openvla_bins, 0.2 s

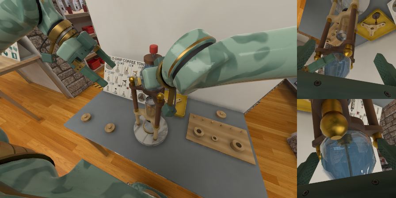R 18 -68 351, -24 -9 97, -95 22 -21, 110. L -140 -91 341, 58 55 59, -3 -71 70, 110. Base. Head 22 46. Camera 1348, 0 -69 -72

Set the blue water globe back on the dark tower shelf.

133 129 113 126 126 127 255 118 117 138 128 128 128 255 128 128 128 128 128
